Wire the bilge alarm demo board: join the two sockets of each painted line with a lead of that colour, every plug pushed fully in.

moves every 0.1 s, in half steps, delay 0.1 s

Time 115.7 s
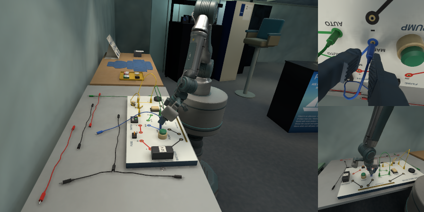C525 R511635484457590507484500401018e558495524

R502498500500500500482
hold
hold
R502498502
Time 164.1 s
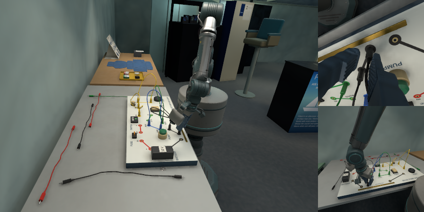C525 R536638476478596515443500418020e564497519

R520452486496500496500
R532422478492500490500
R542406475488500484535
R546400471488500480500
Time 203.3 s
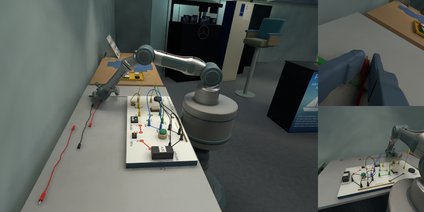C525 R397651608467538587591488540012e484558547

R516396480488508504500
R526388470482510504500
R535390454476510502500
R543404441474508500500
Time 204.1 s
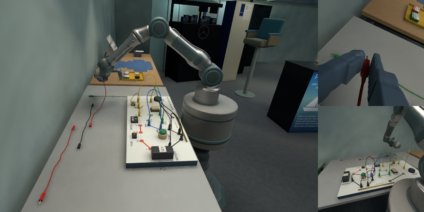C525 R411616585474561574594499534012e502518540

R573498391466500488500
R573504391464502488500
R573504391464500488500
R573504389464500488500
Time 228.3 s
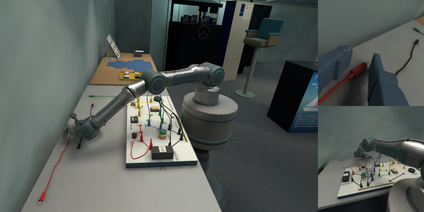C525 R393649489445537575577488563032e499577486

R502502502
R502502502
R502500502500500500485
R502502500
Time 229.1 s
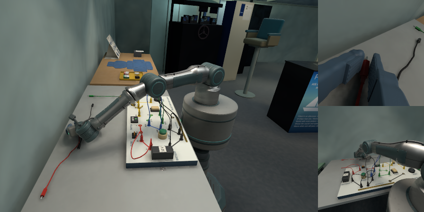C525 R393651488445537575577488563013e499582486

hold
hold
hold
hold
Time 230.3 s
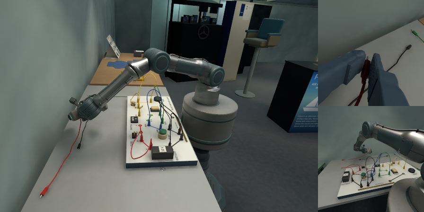C525 R399631488448554566569482570011e502547489

R596434507473486454500
R612456507471486452500
R620474507471484452500
R622490507471484452500
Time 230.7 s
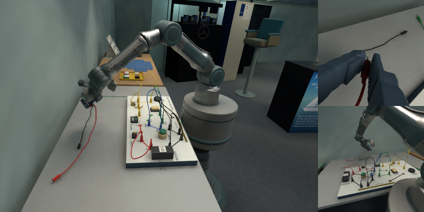C525 R418617489462579548554477581011e514517500

R624498507471484450500
R626502507471484450500
R628502508471484450500
R626508507473484452500
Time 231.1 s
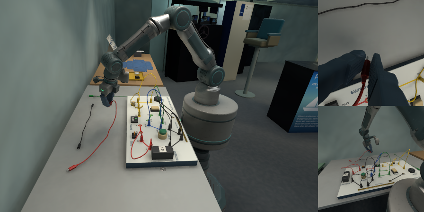C525 R444616491488596526536480591011e524503511

R624516507473484454500
R618532507475486456500
R608548507476486460500
R584570505480488466500
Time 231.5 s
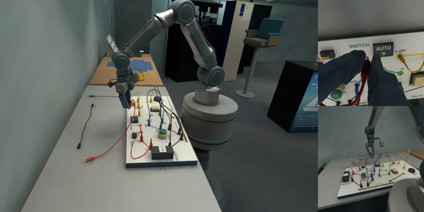C525 R470620492518598507521490597011e528497517

R556582505484492474500
R528574502492496484500
R512556502
R506530500
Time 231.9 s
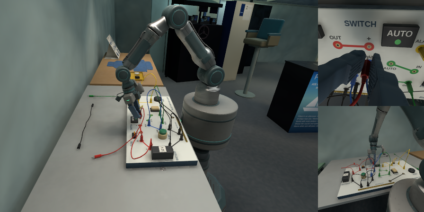C525 R483636493536593498513497599011e519504517

R504512500
R502502502
hold
hold
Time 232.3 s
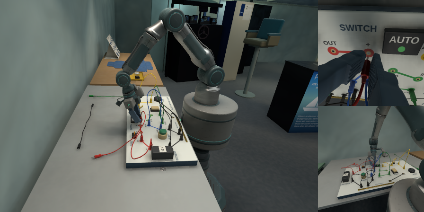C525 R483641493537593498513497599011e517507516

hold
R502500500
R500504500
R500506500
R500504502
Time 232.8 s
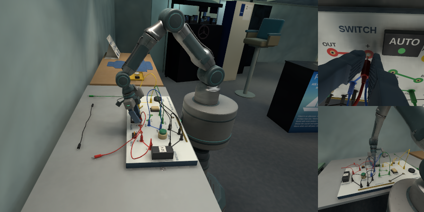C525 R483642493537593498513497599011e516507516

R502504502
R502504502
R502502500
hold
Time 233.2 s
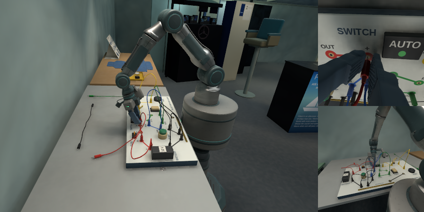C525 R483643493537593498513497599011e515508515

hold
R502504502
R502510502
hold
R502500502498500500510
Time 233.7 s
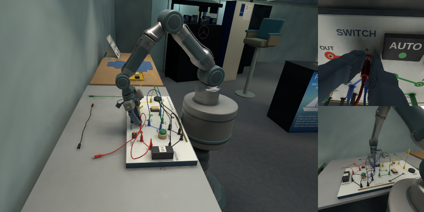C525 R483644493537593498513497599011e515509515

R502498502498500502507
R502498500500500502500
hold
R504494502
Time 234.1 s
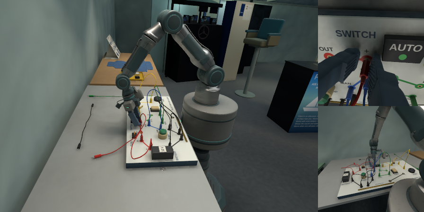C525 R483644493536593497513498599018e515509515

R510478502500500504500
R514460504498500510500
R516454504498500514500
R512460502498500512500
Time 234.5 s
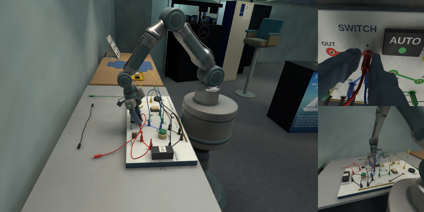C525 R484640493533594497513499599018e519505516

R506478496500500508500
R502494492500500506500
R500500494
hold
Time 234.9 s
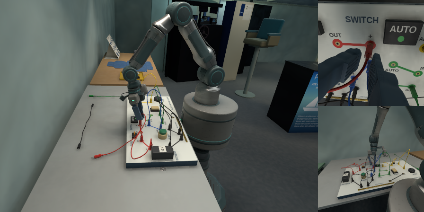C525 R485636492526596497513500599018e525499517

R502498502
R502498502500500500482
hold
hold
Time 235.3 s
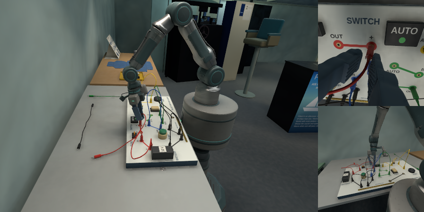C525 R485636492526597496513500599008e525499517

hold
R502500500
R502508500
R502514500
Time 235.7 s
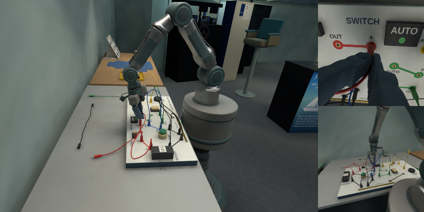C525 R485636492526597497513500599002e525500517

R502516500
R502518500
R504516500
R504516500
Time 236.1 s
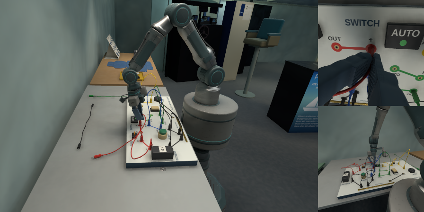C525 R485638492526597497513500599002e523501516

R504520500
hold
hold
R502512502
R502504502500500500518
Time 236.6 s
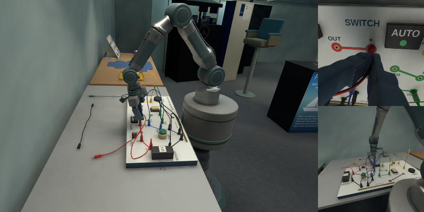C525 R485638492526597497513500599002e523501516

R502502502
hold
hold
R502498502498500502500
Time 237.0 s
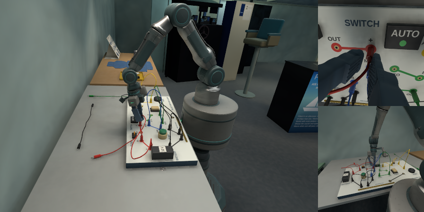C525 R485638492526596497513500599020e523501517

R488478506496502506500
R470452510496508512500
R466428506492520514500
R470422496490532512535
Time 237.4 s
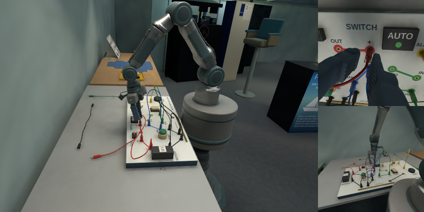C525 R481634493522597494515502599020e526498519

R476438484488544504500
R482458474486554496500
R482474468486558492500
R482478468484556488500
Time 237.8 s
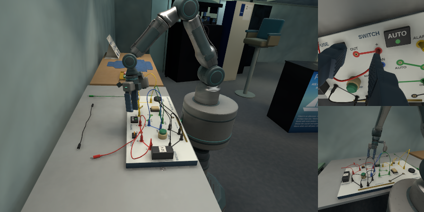C525 R476621489514597481545511589054e532493524

R484484468484556486500
R484486466484556484500
R484488466484556480500
R482488468484554478500
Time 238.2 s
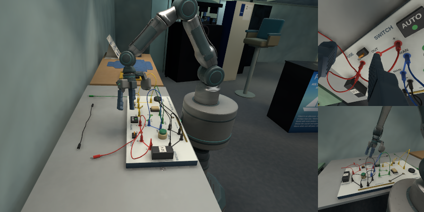C525 R472618482512593465579513560055e531493525

R482490468484552478500
R484490466484552478500
R484490468484552476500
R482490470484552474500
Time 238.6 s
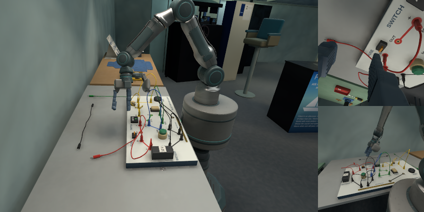C525 R467616475510587451597502523055e528495526

R482492470484550472500
R482490468482550470500
R484490470482550470500
R484490472482548470500
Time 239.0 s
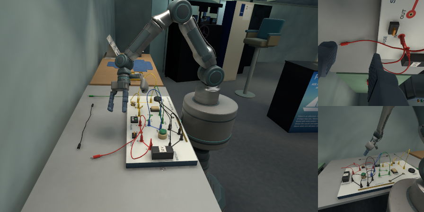C525 R463615467506579439597481486055e525497526

R484492470482546468500
R482492470482546466500
R482492470482546464500
R484492472482544464500
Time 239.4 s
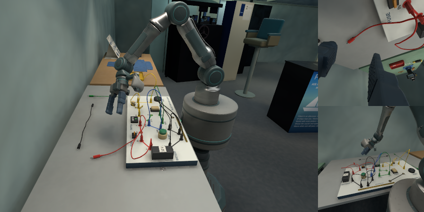C525 R459614461501570428579456458055e522499525

R484492472480544464500
R484492472480542464500
R484496472480542462500
R482496470480542462483
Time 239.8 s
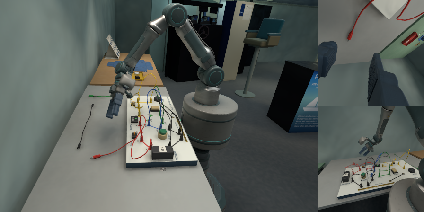C525 R455613454494560421546431444055e520502523

R482496470480540462500
R482496472480538462500
R482498474478538460500
R482500474478538460500
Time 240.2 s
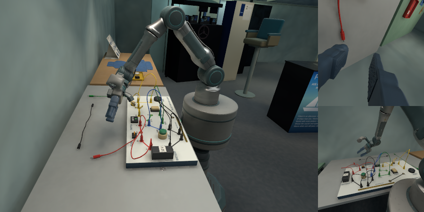C525 R450613448486552416506416447038e517505521

R484502472478538460500
R484504472479538458500
R484506476477536458500
R484510476477536458500
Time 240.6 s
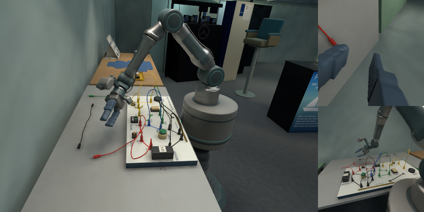C525 R446614442476544414466413465038e515508517

R484514476477536458500
R484518478477534458500
R486524480477534458500
R486530482477534458500
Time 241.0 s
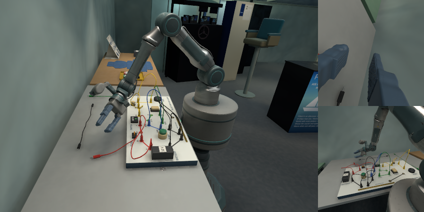C525 R442617436467538414433426493038e512513512

R488538482477534458500
R490544484477534456500
R490550486477534456500
R490554488477534458500
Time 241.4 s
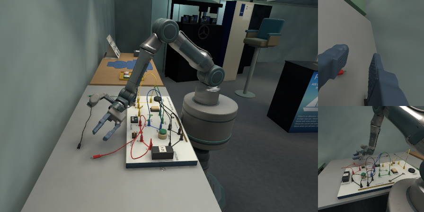C525 R439626432457536417415453524038e509519506

R492560490478532462500
R494560492480528466500
R496554494488518478500
R498544496498506490500
